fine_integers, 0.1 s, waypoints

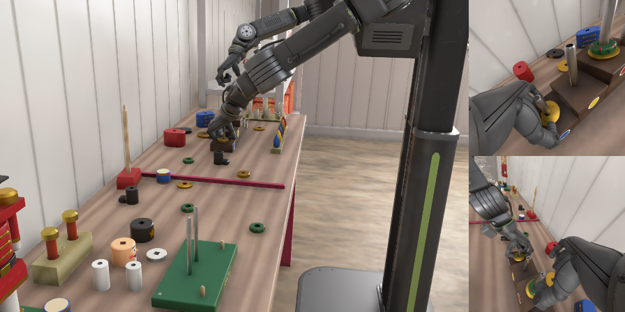R 498 -236 184, -25 27 -93, 77 64 -3, 30, tips 12 10 91, 13 69 92, 5 36 62, -8 34 55, -18 33 50. L 499 -108 30, -16 -28 -95, -98 18 11, 24, tips 13 -15 90, 13 -65 92, 6 -38 54, -9 -35 48, -18 -35 44. Base. Camera 196 1318 507, 17 -92 -34, -98 -19 1
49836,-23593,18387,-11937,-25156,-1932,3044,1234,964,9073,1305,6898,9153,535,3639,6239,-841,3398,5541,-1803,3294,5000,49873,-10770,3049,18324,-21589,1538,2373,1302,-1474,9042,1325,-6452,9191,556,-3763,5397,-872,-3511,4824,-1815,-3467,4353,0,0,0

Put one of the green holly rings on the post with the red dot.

49920,-22966,18187,-11935,-25131,-1983,3087,1201,990,9016,1302,6904,9149,536,3624,6181,-849,3318,5485,-1803,3303,4982,49924,-10812,3120,18330,-21586,1550,967,1302,-1674,8992,1348,-6124,9077,558,-3765,5389,-792,-3439,4901,-1763,-3374,4418,7,-43,-1
